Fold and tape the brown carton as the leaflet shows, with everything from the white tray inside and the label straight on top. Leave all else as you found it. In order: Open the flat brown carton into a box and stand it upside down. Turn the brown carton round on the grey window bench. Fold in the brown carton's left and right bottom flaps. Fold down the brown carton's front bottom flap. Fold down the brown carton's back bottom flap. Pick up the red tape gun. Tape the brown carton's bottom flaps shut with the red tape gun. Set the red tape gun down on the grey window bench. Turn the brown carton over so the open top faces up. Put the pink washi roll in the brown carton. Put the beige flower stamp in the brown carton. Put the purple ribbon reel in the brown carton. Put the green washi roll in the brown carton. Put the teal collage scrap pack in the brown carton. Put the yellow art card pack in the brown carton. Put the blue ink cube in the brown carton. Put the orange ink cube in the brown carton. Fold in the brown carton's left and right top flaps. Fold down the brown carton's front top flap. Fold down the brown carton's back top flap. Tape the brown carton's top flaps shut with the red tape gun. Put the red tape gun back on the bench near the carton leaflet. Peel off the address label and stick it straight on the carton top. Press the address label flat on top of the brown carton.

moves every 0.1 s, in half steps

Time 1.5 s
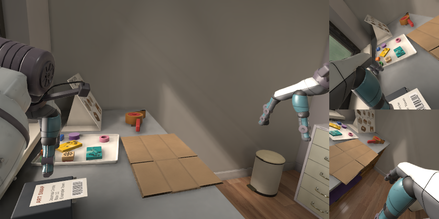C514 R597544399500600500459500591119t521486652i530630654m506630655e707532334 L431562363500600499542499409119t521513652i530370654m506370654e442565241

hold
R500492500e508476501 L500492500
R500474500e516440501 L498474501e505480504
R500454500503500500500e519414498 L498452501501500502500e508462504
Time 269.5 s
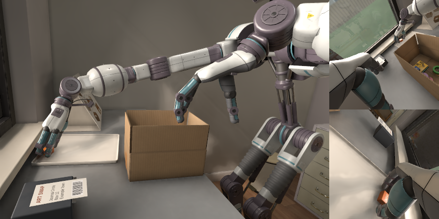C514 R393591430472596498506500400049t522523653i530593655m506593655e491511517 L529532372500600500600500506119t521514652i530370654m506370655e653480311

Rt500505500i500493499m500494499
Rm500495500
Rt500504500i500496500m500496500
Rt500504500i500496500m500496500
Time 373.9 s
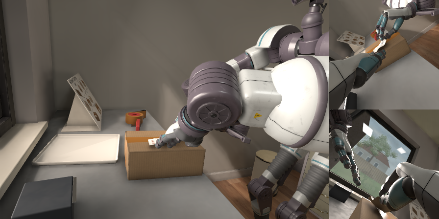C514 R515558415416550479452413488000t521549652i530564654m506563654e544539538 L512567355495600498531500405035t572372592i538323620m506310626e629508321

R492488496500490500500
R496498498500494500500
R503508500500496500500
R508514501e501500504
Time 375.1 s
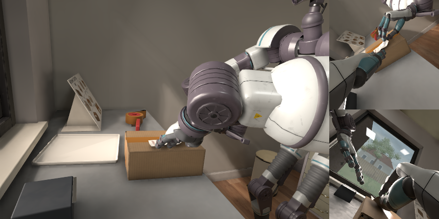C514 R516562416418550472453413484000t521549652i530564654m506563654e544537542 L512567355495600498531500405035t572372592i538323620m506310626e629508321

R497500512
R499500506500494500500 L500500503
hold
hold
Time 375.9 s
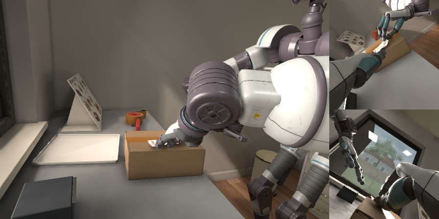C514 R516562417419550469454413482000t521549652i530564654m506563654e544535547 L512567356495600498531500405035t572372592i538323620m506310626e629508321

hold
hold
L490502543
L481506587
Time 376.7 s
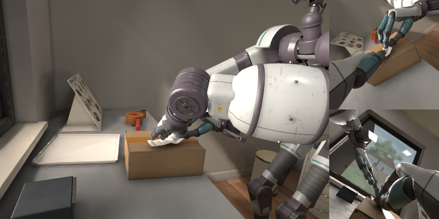C514 R516562417419550469454413482000t521549652i530564654m506563654e544535547 L507572380495600498530499405035t572372592i538323620m506310626e621512327

L494528535
L497528515
L500528503
L500526497
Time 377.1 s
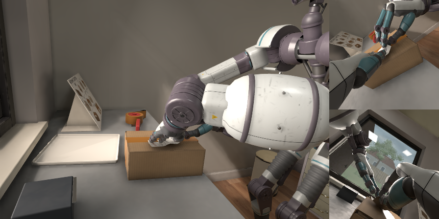C514 R516562417419550469454413482000t521549653i530564654m506563654e544535547 L506576383495600499530501405037t572372592i538322618m506309624e620515329

L502528493
L504528492m500503503e500502500
Rt502507497i499495498m500498499 L502524493i500503504m500504505
Rt502509497i499494498 L502520496m500506507
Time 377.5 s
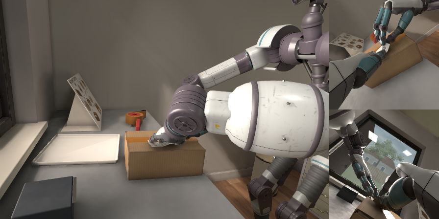C514 R516562417419550469454413482000t521549652i530563654m506563654e544535547 L506579383493600503530505405040t572372592i537318614m506306620e621517329

Rt503510497i499493498m500497499 Li500505506m500506507
Lm500507508
Rt502507498i500495498m500498499 Li501506507m500507508
Rt501503499i500499499m500500499 Li501508509m500509511
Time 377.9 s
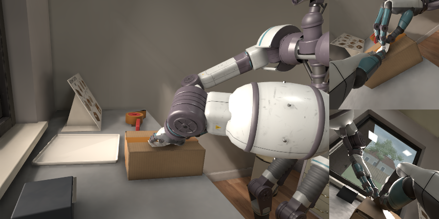C514 R516562417419550469454413482000t521549653i530563654m506563654e544535547 L506579383493600503530505405039t572372592i537319615m506306620e621517329

Rt500500499i500501500m500501500 Li501508509m500510512
Rt500499500i500501500m500501500 Li501508510
Rt500499500i500501500m500501500 Li501508509
Rt500499500i500502500m500502500 Li500509510m500510511
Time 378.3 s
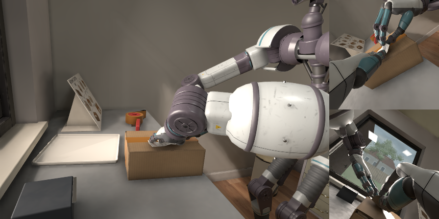C514 R516562417419550469454413482000t521546653i530565654m506564654e544535547 L506578383493600504530506405038t572372592i538321617m506308622e621517329

Rt500498500i500503500m500504500 Lm500511512
Rt500493499i500509500m500509500 Li500510510m500511513
Rt500491499i500510500m500510500 Lm500511513
Rt499491500 Li500509510m501512513
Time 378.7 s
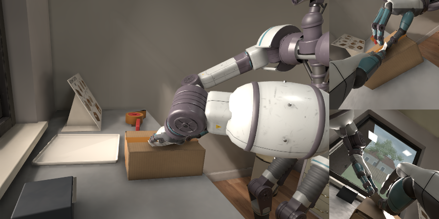C514 R516562417419550469454413482016t522538652i530574654m506574654e544535547 L506578383492600504530506405036t572372592i537323619m506309624e621517329

Rt499494500 Li501509510
Rt498497500
Rt498499500 Lm500510511
Lm500511511
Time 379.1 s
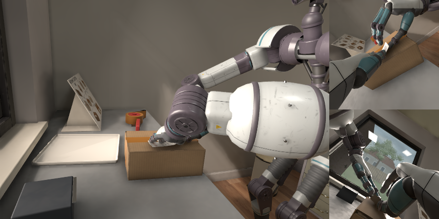C514 R516562417419550469454413482022t522533653i530576654m506576654e544535547 L506578383492600504530507405036t572372592i538323620m506309625e622517329

Rt498501500
Rt498502500 Li500508508
Rt498503500 Lm500512512
hold
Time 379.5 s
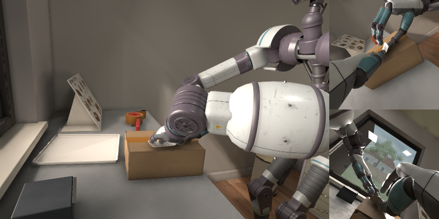C514 R516562417419550469454413482020t522535653i530576654m506576654e544535547 L506578383492600504530507405035t572372592i538323620m506310625e622517329

Rt498503500
R503502500 Li499507508
R507502502t498502500
R514500505e500498503 Lm501512512
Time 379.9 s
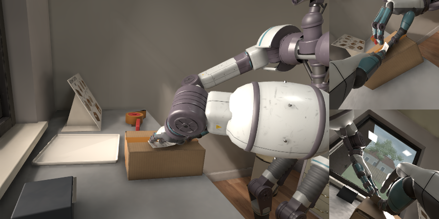C514 R517562417419550469454413482018t521537654i530576654m506576654e544536547 L506578383492600504530507405035t572372592i538323620m506310625e622517329

R518498507e500498503 Li500507507m501512513
R530494512e503502508
R539492518500500497500t501500500e506504511 Lm500513513
R541488524501502492500t501501500e507502515
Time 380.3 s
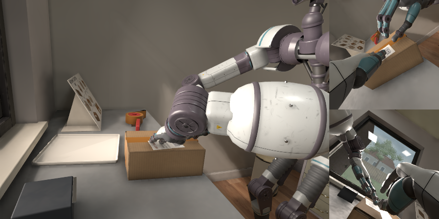C514 R523560420419550469453413482017t520538653i530576654m506576654e544536549 L506578383492600504530507405035t572372592i538324621m506310625e622517329

R535488529505504486500t501502500e505500516 Li500505505
R518490529507508480500t501502500e502496519 Li500504504
R500494530509508473500e499492518
R486494528510510467500e496486518 Lm501513513
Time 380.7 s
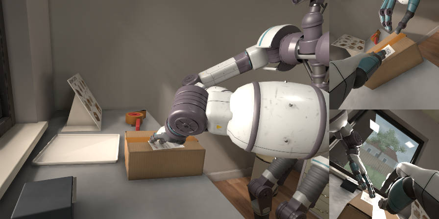C514 R528559428428565476438424480016t521540653i530576654m506576654e545535553 L506578383492600504530507405035t572372592i537324621m506310625e622517329

R481500527510510464500e495484516 Li500503503
R478502527510510467500e495482514
R481508525510510470500e496486511 Li500503503
R485512517507508477500 Lm501514514
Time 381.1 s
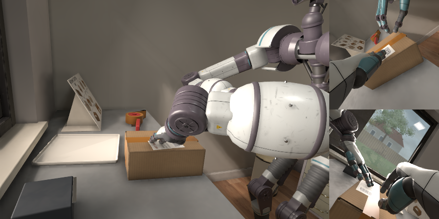C514 R525560433443581485421441481015t521540653i530576654m506576654e544532556 L506578383492600504530506405035t572372592i537324621m506310625e622517329

R489520511507506482500
R492530506 Li500502503
R494532502502502496500
R497524500 Li500502502
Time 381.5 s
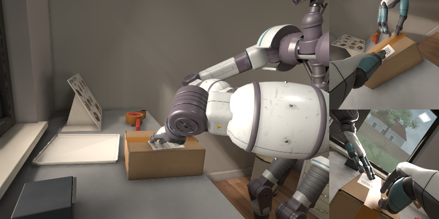C514 R524565435448585488417447481013t521542653i530576654m506576654e545533557 L506578383492600504530507405035t572372592i537324621m506310625e622517329

Lm501515515
Rt500497501 Lm501515515
Rt500495501 Li501501501
hold
Rt500494501 L500522493488500497500
L498524494488500501500m501516516
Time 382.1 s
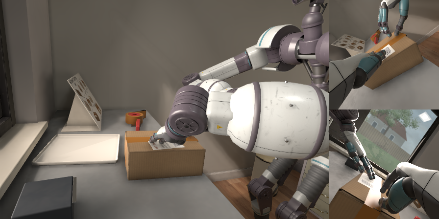C514 R525565435448585488417447481013t521543652i530576654m506576654e545533557 L506578383491600504530507405035t572372592i538324620m507309625e622517329

Rt500493501 L498524494488502504500i500501501
Rt500493502 L497524492488502501500
Rt500492502 L494524492489504499500i500501501m500516515
Rt500492502 L492522493489506499500
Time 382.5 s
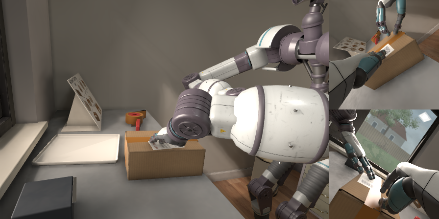C514 R525565435448585488417447481013t521542652i530576654m506576654e545533557 L505579383486599505528509404035t572372592i538323619m507310625e623519329

Rt500491502 L490522493488508497500i500501502
L488520491486510495500
Rt500490502 L487520493486510495500
L488520491487510493500
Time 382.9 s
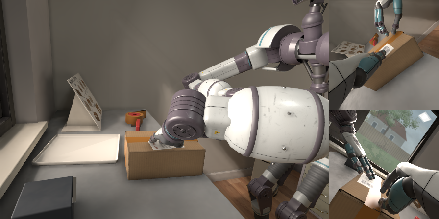C514 R524565435448585488417447481013t521542653i530576654m506576654e545533557 L503579383484599506521510403035t572372592i538322619m506311626e620519331

Rt500490502 L492520493i500501501
Rt500489502 Li500502502m501514514
Li500501501
Li499501501
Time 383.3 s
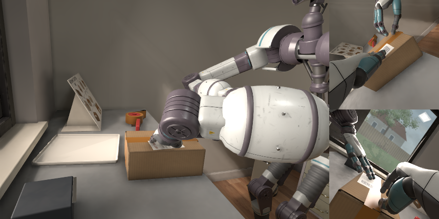C514 R524565435448585488417447481014t521541653i530576654m506576654e545533557 L502579382485599507518510402035t572372592i538322619m506311626e618519332

R495506496t500489503
R487496490t500488503
R480488480500498503500e489488486 Lm501514513
R473488468e486488475 Li500502502
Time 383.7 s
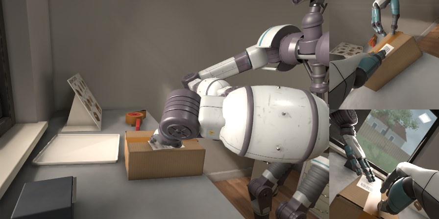C514 R522563433447584488418446481024t521531655i530576654m506576654e544532556 L502579382485599507518510402035t572372592i537323619m506311626e618519332

R471492462498500504500t502497500e487494467 Lm502513513
R471496459499500506500t501506498e491500462
R471500459499500506500t500509498e492502463
R475502461498500504500e494502466
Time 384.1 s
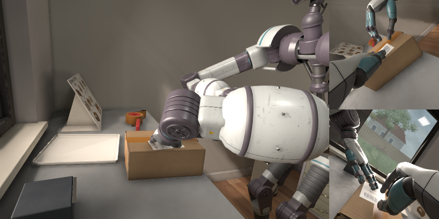C514 R516562424445582488420443481019t522537654i530576654m506576654e542532548 L502579382486599507518510402035t572372592i538323619m507311626e618519332

R477506467498500504500t500504499e496502472
R482508473498500504500e499502478
R485512481t500501500 Lm501513513
R489516489
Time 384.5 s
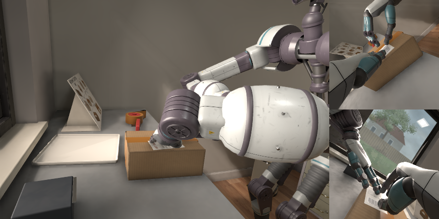C514 R513563419443581487421441482016t522539653i530576654m506576654e541532543 L502579382486599507518510402035t572372592i538323619m507311626e618519332

R491516495
R493510498
R496506498
Li499501502m500513513
Lm500513512
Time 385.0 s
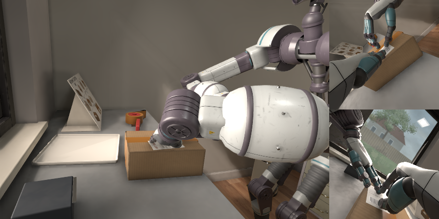C514 R512565419443581487421441482014t521541653i530576654m506576654e542533543 L502579382486599507518510402035t572372592i538323619m506311626e618519332

hold
R498504497t500498500 Li500500501
R498504494
R498504491t500497500 Li500502502m501513513
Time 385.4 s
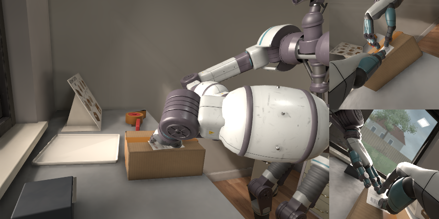C514 R512565418443581487421441482014t521541653i530576654m506576654e542533543 L502579382486599507518510402035t572372592i537322619m506311626e618519332

R498504491 Li500501501
R498504491 Li500502502
R500502493t501497501
Li501500500m501512512
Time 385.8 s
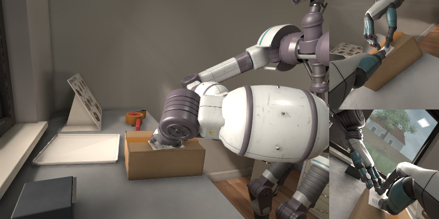C514 R513565417443581487421441482015t521540653i530576654m506576654e542534541 L502579382486599507518510402034t572372592i537324621m506312627e618519332

R498504497 Li501500499
Rt501497501 Li501500499m501511512
Li501500498m501511512
R498502501 Li501500498
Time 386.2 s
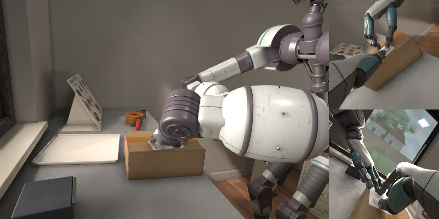C514 R513565417443581487421441482015t521540653i530576654m506576654e542534541 L502579382486599507518510402035t572372592i537323621m506311627e618519332

R507494512 Li501500497m501510510
R518484529500500497500t501497501e497490525 Li501499496m501512511
R523484543502500496500t500500501e498486537 Li500498495m500511511
R525490552501500494500t499502500e503490543 Li500498495
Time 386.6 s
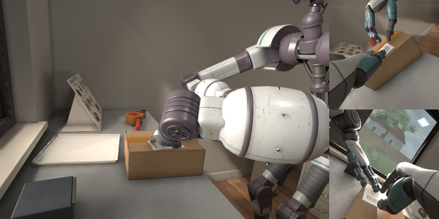C514 R517562423444582487420443482018t522538654i530576654m506576654e541532546 L502579382486599507518510402036t572372592i538321616m507310625e618519332

R526500550501500494500e510496545 Li500500501
R525506549502500493500e510498543 Li500500502
R520510540t500501499 Lm501513513
R516516531502502496500 Li500502503
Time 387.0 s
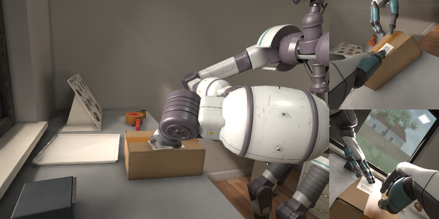C514 R522562432447584488418446481016t521539654i530576654m506576654e543532555 L502579382486599507518509402037t572372592i538321616m506309625e618519332

R511522517
R506526508500500497500
R501520502 Li500501502m501513513
Li499502502
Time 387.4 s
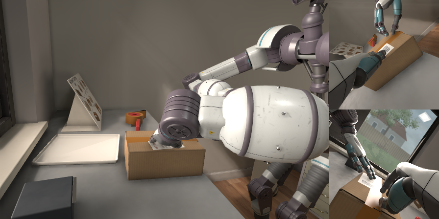C514 R524566435448585488417447481012t522544652i530576654m506576654e545533557 L502579382486599507518509402036t572372592i538322618m506310625e618519332

Rt500495502 Li499502502m501513513
R494508499t500494502
Rt500493502 L500518497i500502503
R494508499t500492502 L504512502485494491500
Rt499491502 L509508508485486487500
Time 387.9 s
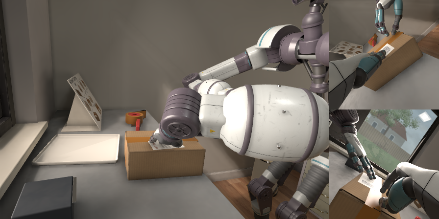C514 R524565435448585488417447481011t522544652i530576654m506576654e545534557 L503578383487599506521508403035t572372592i538323620m507311626e619519331

Rt499490502 L514506512486484485500
L518508514486484485500
Rt500489503 L531510517486490488500i500499499
Rt500489503 L545512519i500499498m500509509
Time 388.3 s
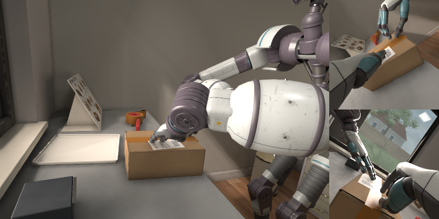C514 R524565435448585488417447481012t521543653i530576654m506576654e545533557 L508577385492600503531506405033t572372592i537324621m502314629e622517329

Rt500488503 L554512521
Rt500488502 L559510521i500499499m505507507
Rt500487502 L557508519m506507507
Rt499486502 L559508518m507506506
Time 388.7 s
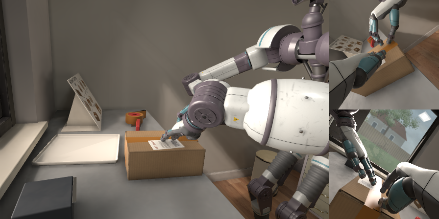C514 R524565435448585488417447481013t522542653i530576654m506576654e545533557 L519576390493600502531504405034t572372592i538322619m501314629e630517324

L559508518m508505506
Rt499486503 L558508516m508505505
Rt499486503 L548506501m509505505
Rt499485503 L539506482m508505505
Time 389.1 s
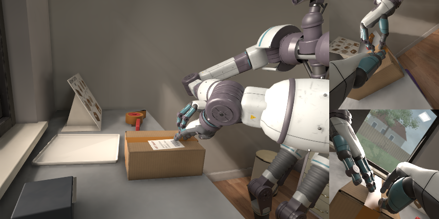C514 R524565435448585487417447482013t522542653i530576654m506576654e545533557 L529576392493600501531503405034t572372592i538322619m507313628e638516320

L529506462m507504504
Rt499484502 L519506450
L496506452m502504504
L476506463m501504504
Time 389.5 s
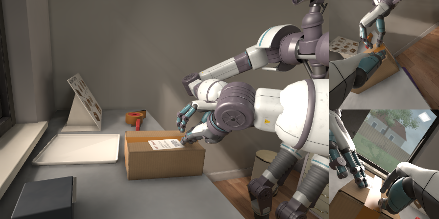C514 R524565435448585488417447482014t522541653i530576654m506576654e545533557 L532576384494600500530502405035t572372592i538322619m514312627e643515318

Rt499484503 L458506472
L446508476m495503504
Rt499483503 L441508479m494503504
L441508479m493503504
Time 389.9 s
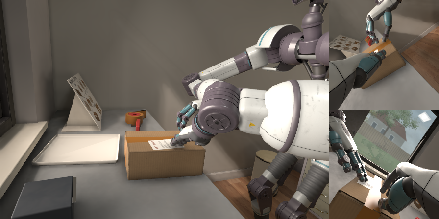C514 R524565435448585488417447482014t522541653i530576654m506576654e545533557 L521576379494600501529502404035t572372592i538322619m512310626e636517321

L443508478m496504505
L443508478m495504505
Rt499482503 L441508479m494505505
L445508481m493504505
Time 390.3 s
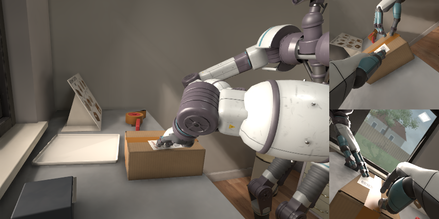C514 R524565435448584488418447482014t522541653i530576654m506576654e545533557 L510577375494600501529503404036t572372592i538322619m508310625e626518326

L465508487m494505505
Rt499482502 Lm495505506
L496506495m496504505
Rt498481502 Lm496505506
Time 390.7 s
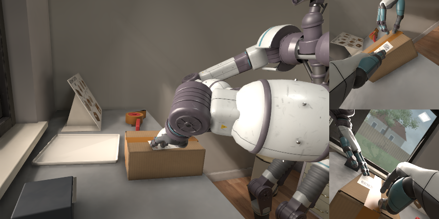C514 R524565435448585488418447482015t522541653i530576654m506576654e545533557 L507576374494600501529502404036t572372592i538322619m505309625e623518329

L498502497m497503504
R497510500 L498480501m497505505
R494506499 L497454502e494472492
R494494499e493488498 L497438502m500502502e493466490
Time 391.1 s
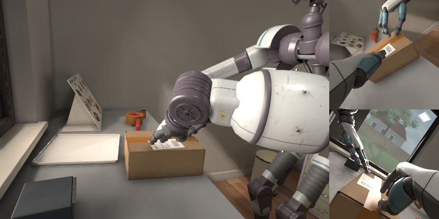C514 R523564434448585488417447482018t521537653i530576654m506576654e545533557 L507570374494600499530501404033t572372592i538322619m503314630e622516328

R494478499t499483503e490482497 L498440504m503497497e494470492
R497458500t499488502e488480497 L500456503m503497496
R501444502t500498501e486478495 L500468500
R503458500t501513499e491484495 L500486500m501499498
